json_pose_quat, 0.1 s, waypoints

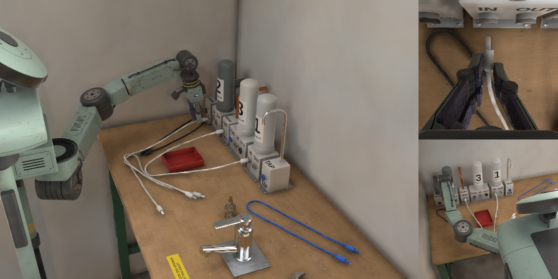R 790 350 64, 18 0 -98, 0 -100 0, 13. Base. Camera 202 -1207 949, 33 80 -51, 93 -38 1
{"arm": {"position": [0.790, 0.350, 0.064], "rotation": [0.000, 0.996, -0.002, 0.088], "gripper": 0.013}, "base": [0.000, 0.000, 0.000]}

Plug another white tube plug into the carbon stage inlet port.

{"arm": {"position": [0.803, 0.351, 0.063], "rotation": [-0.004, 0.996, -0.001, 0.087], "gripper": 0.000}}
